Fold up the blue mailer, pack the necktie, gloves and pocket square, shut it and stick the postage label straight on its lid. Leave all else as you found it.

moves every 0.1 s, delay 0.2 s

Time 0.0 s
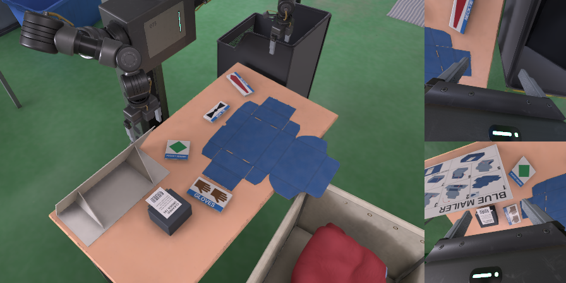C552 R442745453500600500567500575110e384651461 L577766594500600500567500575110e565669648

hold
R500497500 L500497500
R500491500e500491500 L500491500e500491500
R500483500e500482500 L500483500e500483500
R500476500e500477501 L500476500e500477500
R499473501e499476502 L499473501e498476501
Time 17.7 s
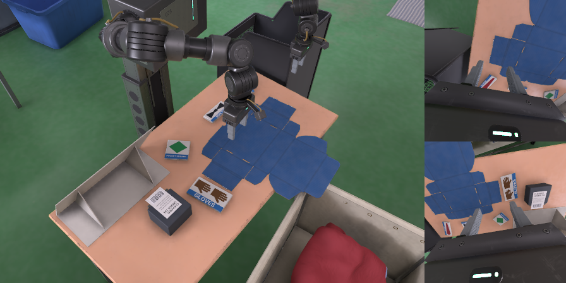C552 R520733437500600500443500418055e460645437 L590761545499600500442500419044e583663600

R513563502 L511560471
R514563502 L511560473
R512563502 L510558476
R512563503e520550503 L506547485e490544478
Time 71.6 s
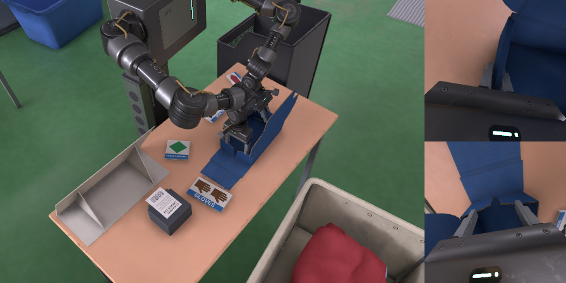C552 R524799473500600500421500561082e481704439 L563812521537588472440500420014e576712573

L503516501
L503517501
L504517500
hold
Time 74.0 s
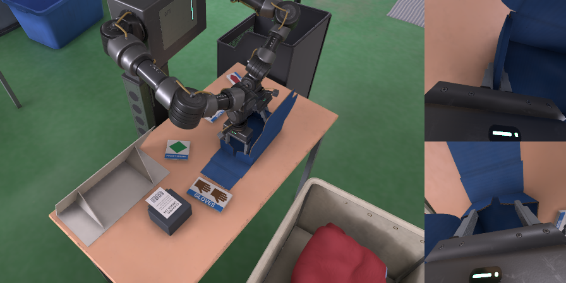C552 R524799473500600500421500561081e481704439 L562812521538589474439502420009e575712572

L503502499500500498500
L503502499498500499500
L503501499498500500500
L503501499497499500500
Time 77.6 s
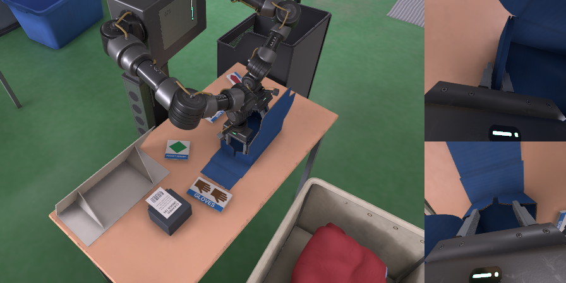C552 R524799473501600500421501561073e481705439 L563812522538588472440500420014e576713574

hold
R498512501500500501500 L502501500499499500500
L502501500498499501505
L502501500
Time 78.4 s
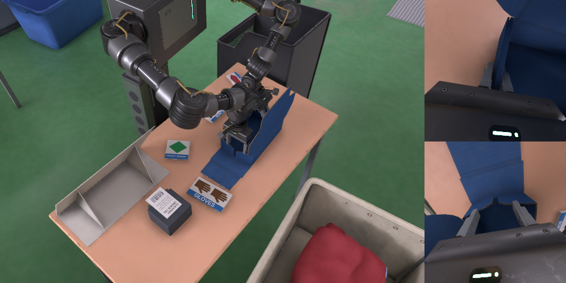C552 R524799473500600500421501561073e481705439 L563812522538588472440500420014e576712574

L502509501
L502512501
L502515501
L503516500
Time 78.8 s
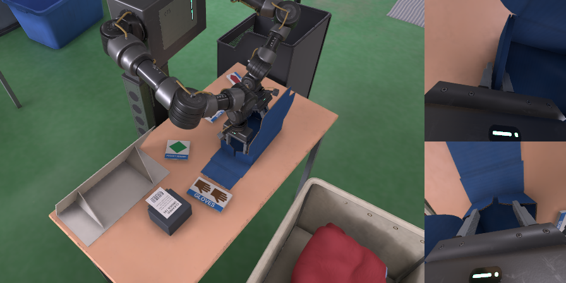C552 R524799473501600500421501561073e481705439 L562813522537589473441500420014e576713574

L503516500
L504516500
hold
hold
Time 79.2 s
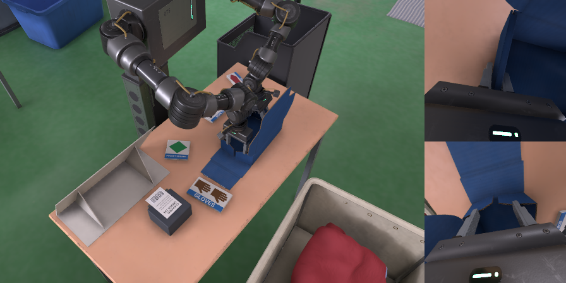C552 R524799473501600500421501561073e482705439 L562814522534591475440500420014e576714574

hold
L506515499
L506516499
L506518500
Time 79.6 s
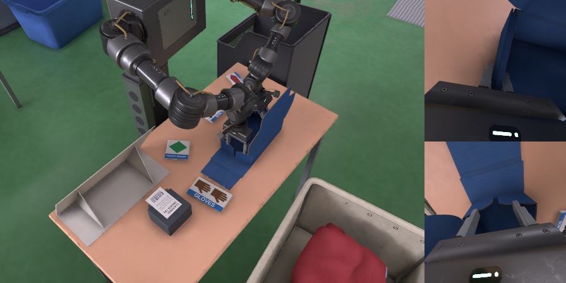C552 R524799473501600500421501561073e482705439 L562814523533591475440500420014e576714574

L506519500
hold
hold
L506512499
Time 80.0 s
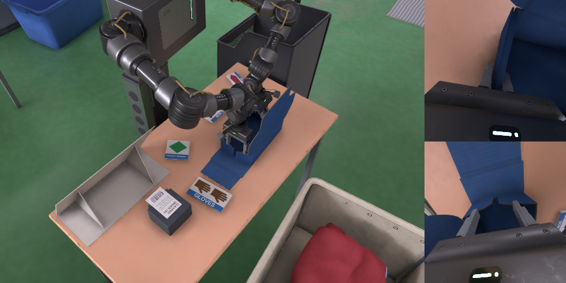C552 R524799473501600500421501561073e482705439 L562814523532591476440500420014e576714575

L505505499495500493504
L505498498495500492500
L506493497496500491500e496498491
L508493495498501490500
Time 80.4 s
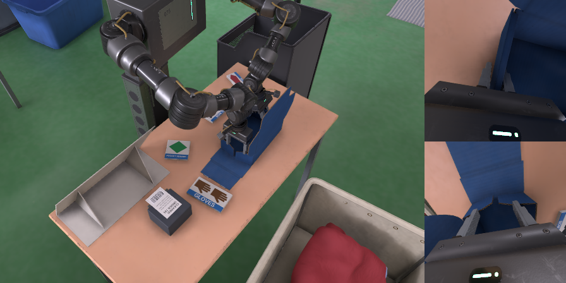C552 R524799473501600500421501561073e481705439 L562814523534591475441500419018e576714574

L510496493500501490500
L508502495
L505507498500500497500
L503511500
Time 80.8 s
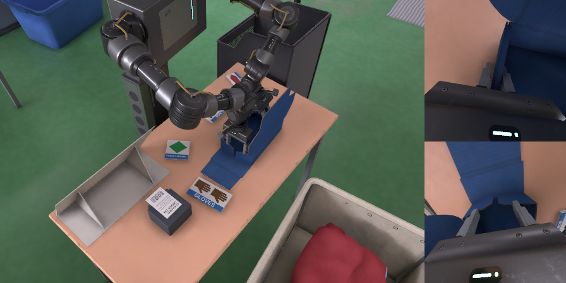C552 R524799473501600500421501561073e481705439 L565811521544586474441507420018e574713569

L504514501
L504517501
L505520501
L505522501
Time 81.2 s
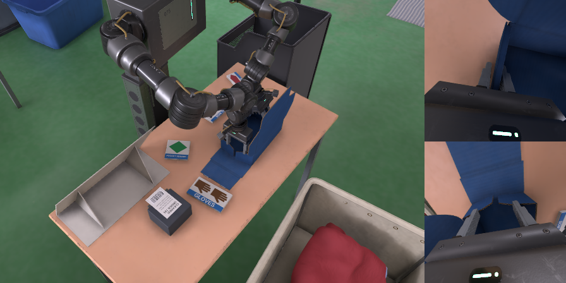C552 R524799473501600500421501561073e481705439 L565812521543587475440506420018e574713570

L506522501
L506522500
hold
hold
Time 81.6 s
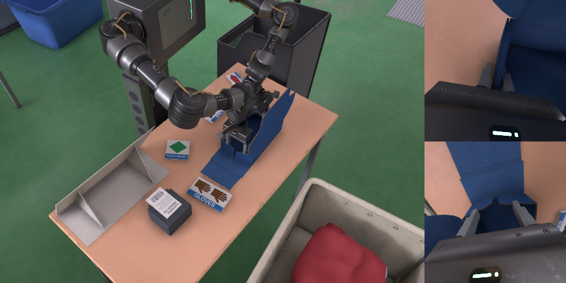C552 R524799473501600500421501561073e482705439 L564813522540589477440506420018e574713570

hold
L507513499
L507507498494500493500
L506501497492500494500
L505497497491500496500
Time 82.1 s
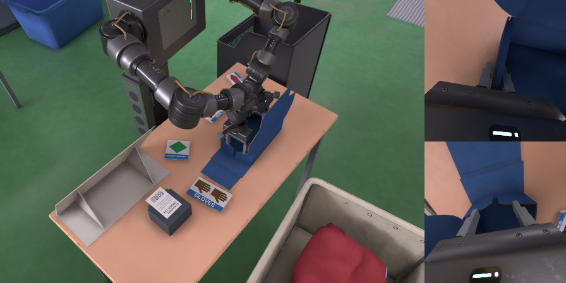C552 R524799473501600500421501561073e481705439 L564813522539589478440506420018e574713571

L504496497493500497500
L503496498495501498500
L502497498497501499500
hold
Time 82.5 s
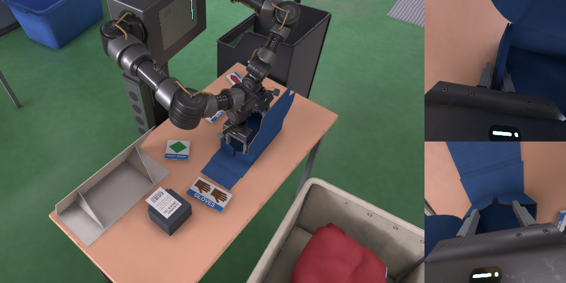C552 R524799473500600500421500561073e481705439 L565812521541587472441502419018e576713573

hold
L501501499
hold
L500502499500500500482
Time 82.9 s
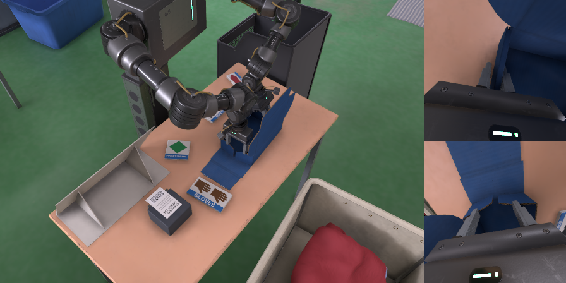C552 R524799473500600500421500561073e481705439 L565811521541586469440500420018e576713574

L500503499
L499504498
L499504498
L501505499
hold
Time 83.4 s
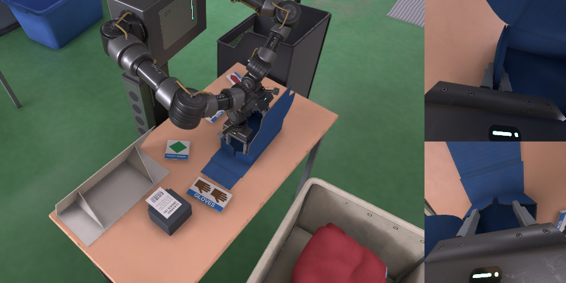C552 R524799473501600500421501561073e481705439 L564811520541586469440500420009e576713574

L501507499
L501510499
L501513500e497506498
L502517500
L502521501
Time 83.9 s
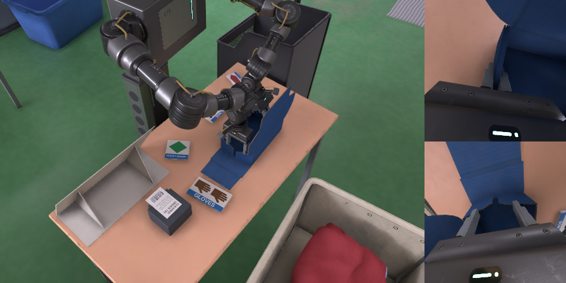C552 R524799473501600500421501561073e482705439 L564811520542586469440500420009e576713574

L502524501
L502526501
hold
hold
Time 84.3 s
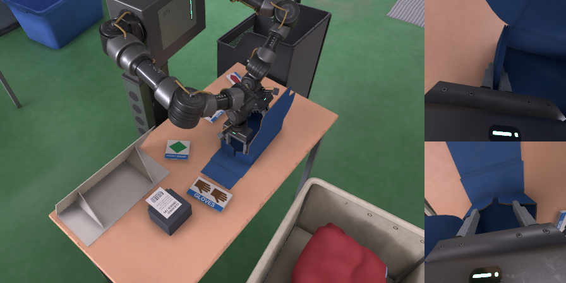C552 R524799473501600500421501561073e482705439 L564811520542585469440500420009e576713573

R504503498 L503503498
hold
hold
hold
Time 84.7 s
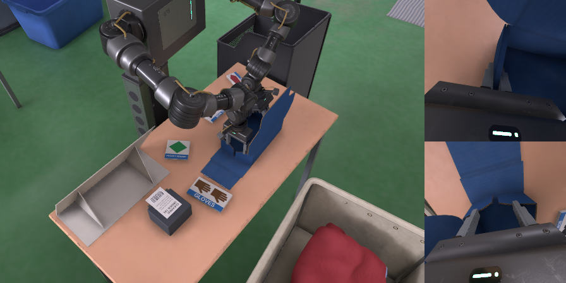C552 R525799473500600500421500561074e482705439 L565811520542586469440500420009e576713573

R499503500
R499504500 L500502500500501501510
R500506500 L499502500501500502507
R500508500 L498501500502500502521
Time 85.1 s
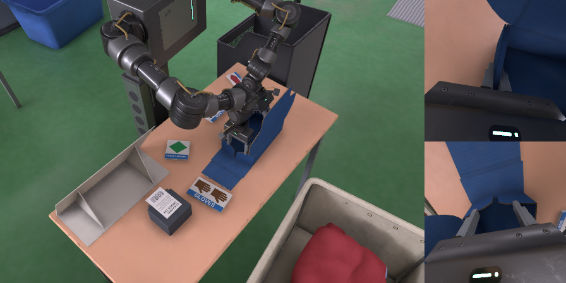C552 R525799473500600500421500561074e482705439 L565811520542586469440500420009e576713573

R500510500 L498499499
L499498498
R499511500 L499499497
L500500497
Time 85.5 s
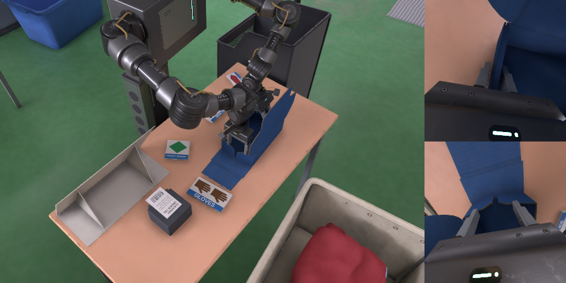C552 R525799473500600500421501561074e482705439 L564811520540587471440500420030e576712573

R499511500501500500500
hold
hold
R499501500 L499503503501500502485
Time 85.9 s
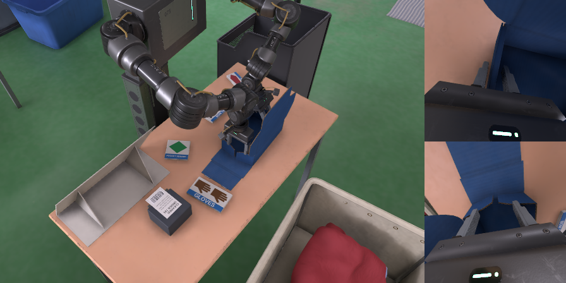C552 R525799473501600500421501561073e482705439 L564811519540587470440500420030e576712572

R498491501500498501527 L497504506502501503500
R492481504500489500500 L497503505
R485476506500478499500 L498501503501500501500
R479484502500470499500
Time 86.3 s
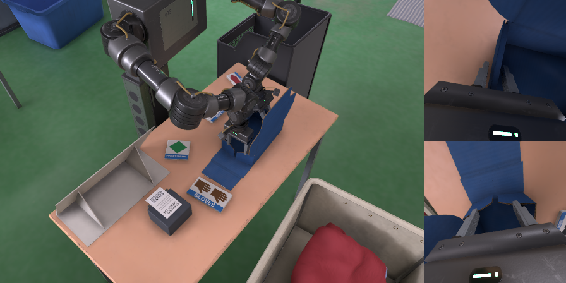C552 R525797473500600500419500559086e481702438 L563812521538588472440500420015e576712574

R478495493500466499500 L499500500500500500492
R479504484501464499500e478494483
R480509477501464499500e475496482
R482511476500464499500e476499484
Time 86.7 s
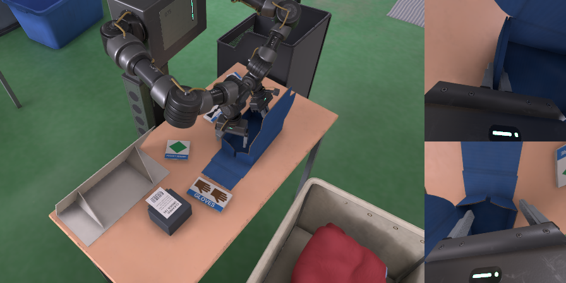C552 R518791473502600500403502526100e477699434 L563811521537588472440500420009e576712574

R483513479500464498500e477503486 L501501501500500500497
R486518484500464498500e482506490 L504501506
R490523488500464499500 L509501512
R495527493500464499500 L512501515
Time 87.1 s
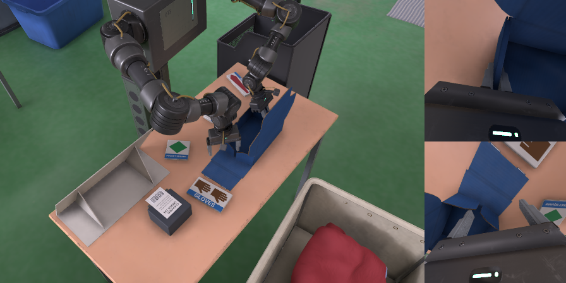C552 R510795464503600502403504475100e467698428 L563811521537588472440500420009e576712574

R498529498500465499500 L511502515
R500525500500472499500 L507504510
R500517500500481499500 L503506504
R501508500500491499500 L501507501
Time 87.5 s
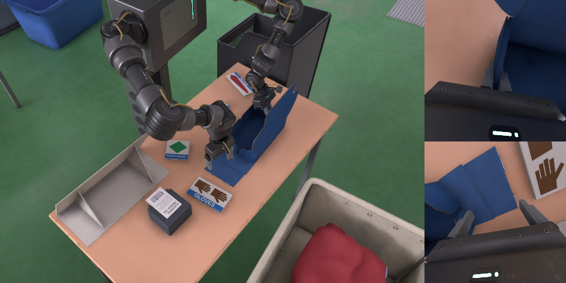C552 R507807461503600504431505428100e465705427 L567811527537588472440500420009e580711581

R500504500
hold
hold
hold
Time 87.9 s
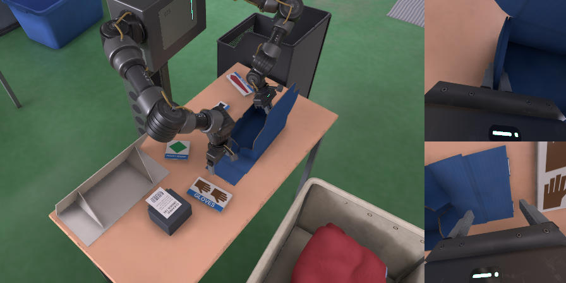C552 R507810461503600505440506420100e465706428 L567811527537588472440500420009e580711581

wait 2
R501499501
hold
R501499501
hold
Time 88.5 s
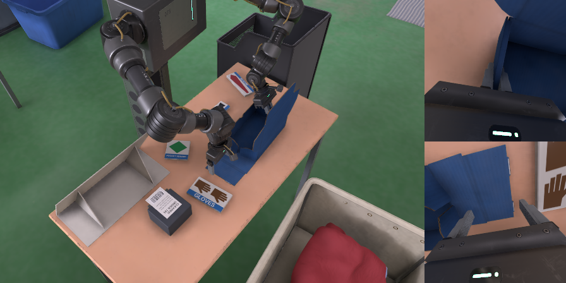C552 R507810461504600504440506420100e465706428 L567811527537588472440500420009e580711581

hold
hold
R502509500
R502516501
R502517502
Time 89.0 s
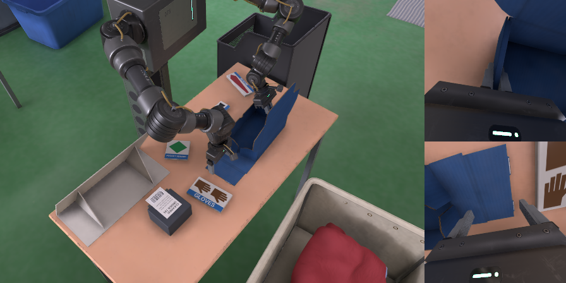C552 R507811461504600504440506420100e465706428 L567811527537588472440500420009e580711581

R504512502499499500500
R504508504
R505503504
R505502505
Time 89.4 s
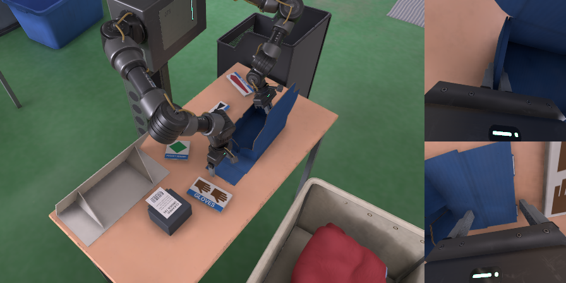C552 R507816462503600504441505420100e467710429 L567811527537588472440500420009e580711581

R506501506
R505497505e503496501
R505493505502500499500
R505488504503500498500
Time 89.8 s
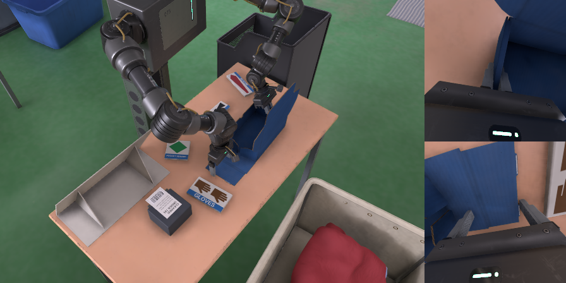C552 R508816463502600503441503420101e469710431 L567811527537588472440500420009e580711581

R505486505504500497500
R506482505505500496500
R507480507506500496500
R509480509507500495500
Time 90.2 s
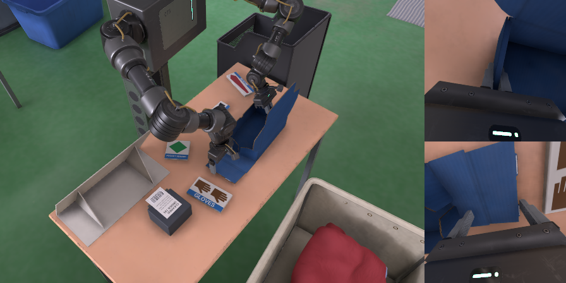C552 R508811464505600506441507420101e467706429 L568811527537588472440500420009e580711581

R509481510508500495500
R510481511508500494500
R510484511507500495500
R503494502503500497500
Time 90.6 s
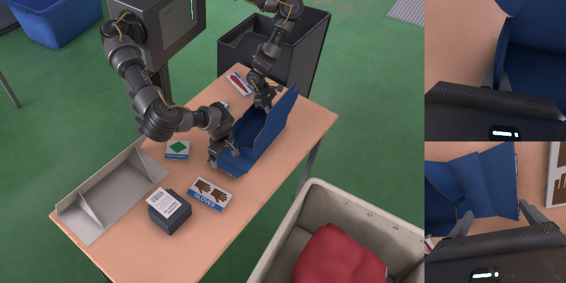C552 R510803466510598514441517421101e462702425 L568811527537588472440500420009e580711581

R495507491500500500500
R491520485496500503500
R491528485493500506500
R495530492492500506500e519514512
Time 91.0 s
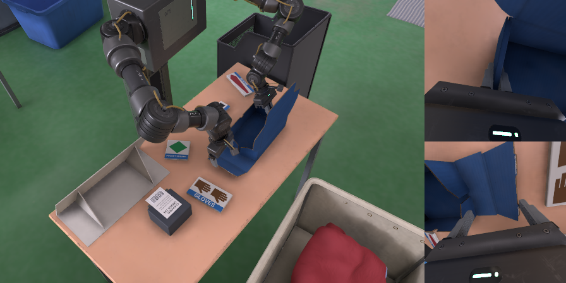C552 R509804464510599514441517421100e460703424 L568811527537588472440500420009e580711581

R501527500493500505500e522512514
R506516506
R508504508
R506492507502500498500
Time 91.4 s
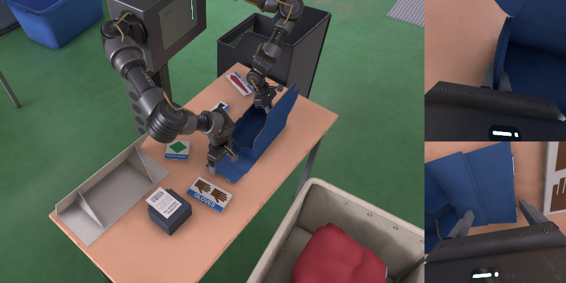C552 R508814463504600505441506420100e466708428 L568811527537588472440500420009e580711581

R507483508505500496500
R509477510508500494500
R510474512510500493500
R513473515511500492500
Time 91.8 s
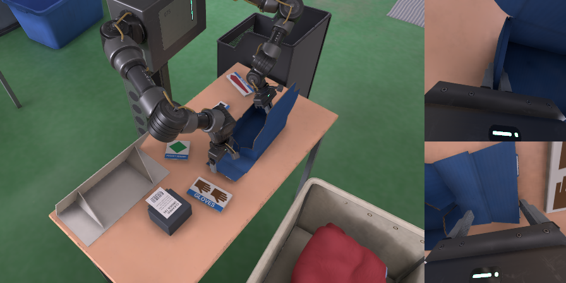C552 R509810465506600507441509420101e467707429 L568811527538588472440501420009e580711581

R513473516509500493500
R517475520504500497500
R519478525499500502500
R522484528494500505500e546483526
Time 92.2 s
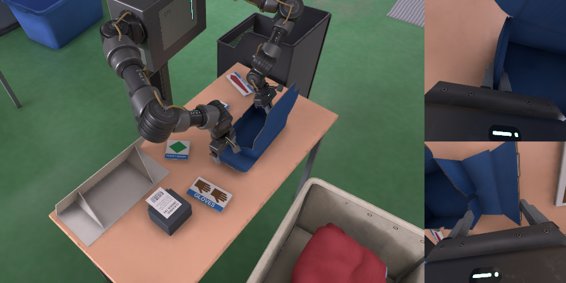C552 R514798471515597518442524422101e462702425 L568811527538588472440500420009e580711581

R522490528492500506500
R520500525491500506500
R518509523492500506500
R515521519493499506500
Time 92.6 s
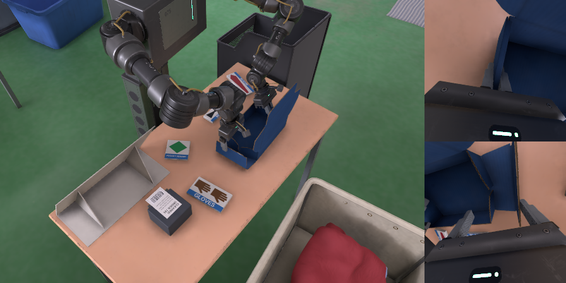C552 R522794482507599509440511420100e480697437 L568811527537588472440500420009e580711581

R512530515494499505500
R509535511
R505532506
R496513494
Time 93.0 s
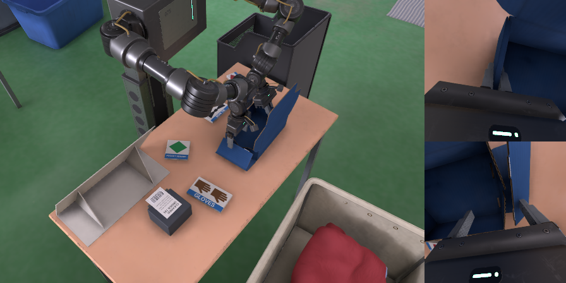C552 R527805488500600500441500419100e492704450 L568811527537588472440500420009e580711581

R488495480500501499500
R485494468498501495500
R487504464496500491500
R496517470495500487500e476507478
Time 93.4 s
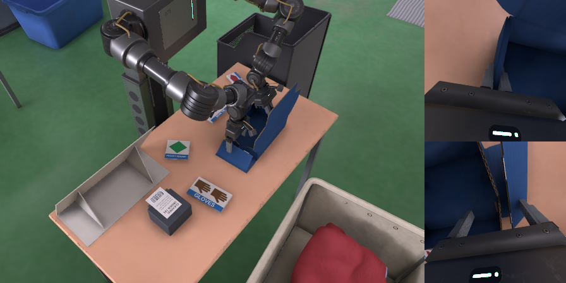C552 R523806482503600499440500420100e487704445 L568811527537588472440500420009e580711581

R506523480495500486500e482516487
R507518490496500490500e490514494
hold
hold
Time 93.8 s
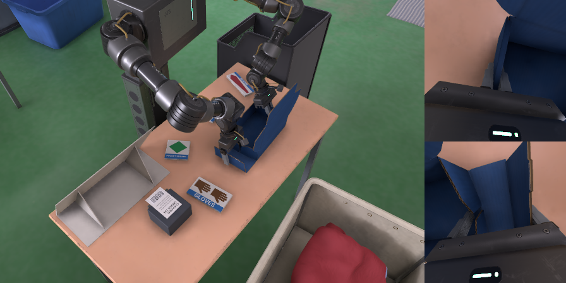C552 R523814473519598492441505420100e480709438 L568811527537588472440500420009e580711581

hold
hold
R503505502500500500494
R504507504
R505503505
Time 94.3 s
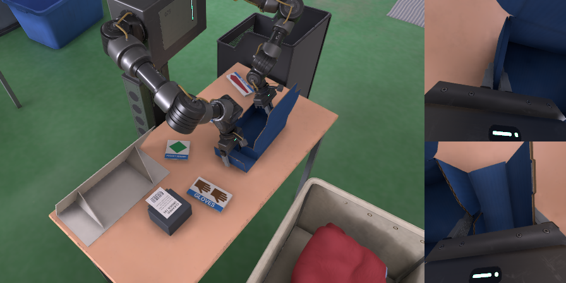C552 R523814473520598492441505420100e480710439 L568811527537588472440500420009e580711581

R504496505501500500500
R504490504
R503486503502500499500
R505482505505500496500
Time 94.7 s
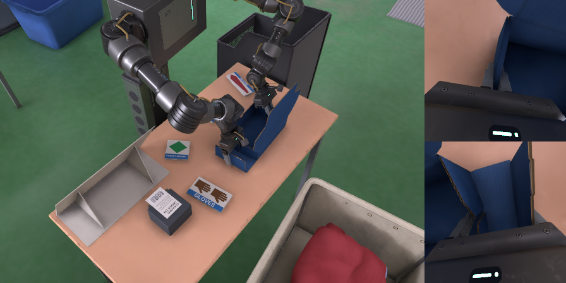C552 R525814474520598492441505420095e481710440 L568811527537588472440500420009e580711581

R507479507509500494500
R508477510512500492500
R510477512514500490500
R512479515515500489500
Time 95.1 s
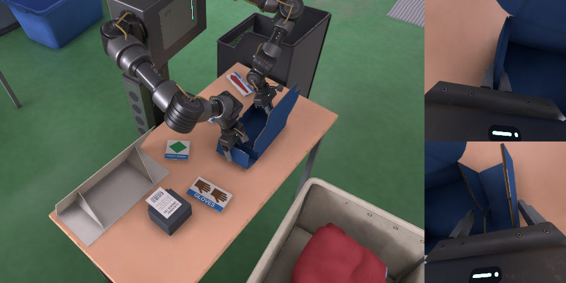C552 R526806476525597499441515421095e475706434 L568811527537588472440500420009e580711581

R514481516515500489500
R515485517514500489500
R513487516513500490485e481508491
R510492512512500491500
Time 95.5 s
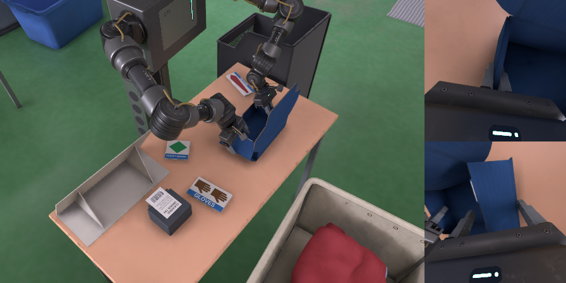C552 R530798482539590517445538426094e465707428 L568811527537588472440500420009e580711581

R507496508511500492475
R501502499508500494500
R498506495506501495500
R498508495503501496490
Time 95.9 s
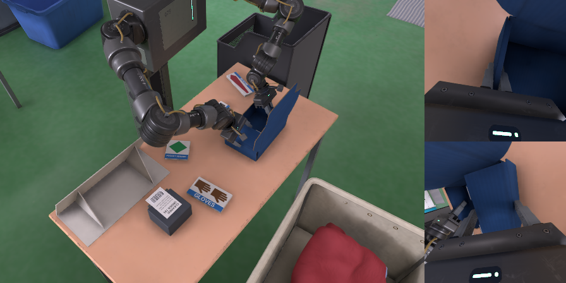C552 R533795485549582530450554433081e457711425 L568811527537588472440500420009e580711581

R501507499502501497490
R505508503499501499490
R506512504493502502500
R508516505487503503500
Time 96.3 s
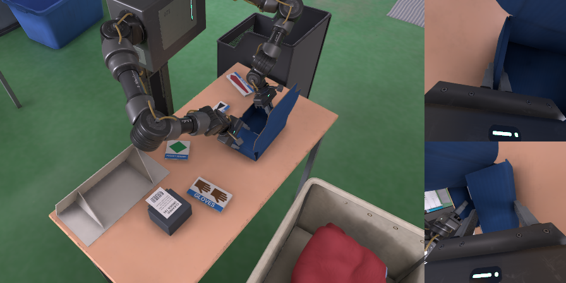C552 R531795483551580531451557434078e454712423 L568811527538588472440501420009e580711581

R509519505485504503490
R510520505485503502490
R510520504485503502490
R509518503484502503490e540503530
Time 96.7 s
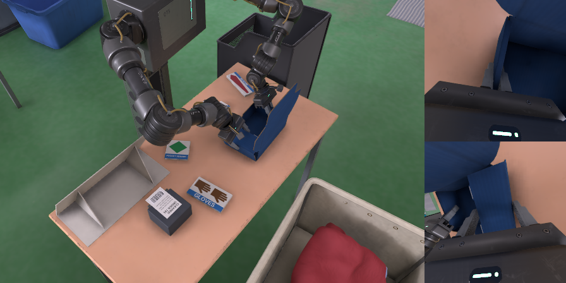C552 R531798483546588513445540426074e465710428 L568811527538588472440501420009e580711581

R507517501484502505490e541502535
R506517499483501505490e539504537
R503521494482501505490
R501521491483501505490
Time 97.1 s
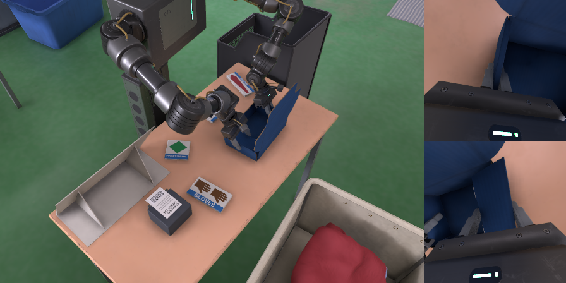C552 R533804485540591488441516420064e485710444 L568811528538588472440500420009e580711581

R498522488484501506490
R496522487486501508490
R495521485488501509500
R494520484490502509500
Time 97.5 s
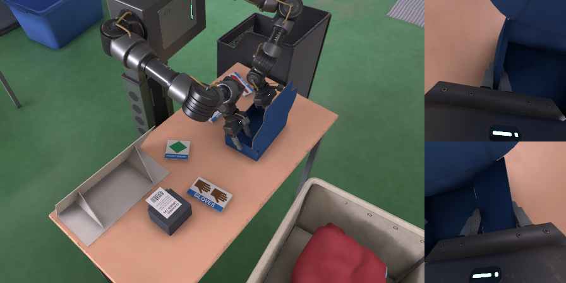C552 R534806484538588473441501419065e492711452 L568811528538588472440500420009e580712581

R493520484
R493519484494501506500
R493519483
R493519483495501505500
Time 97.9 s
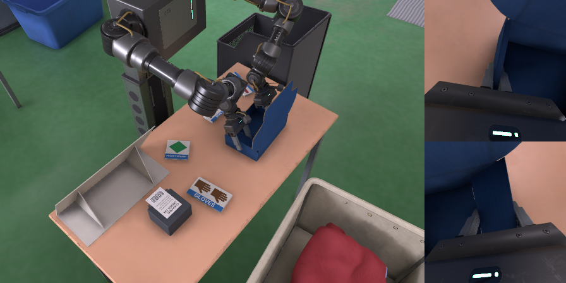C552 R534807484535588467441493419066e496712457 L568811528538588472440500420009e580712581

R492519483496501504500
R492519483497501503500
R492518483499501502500
R492518483501501501500
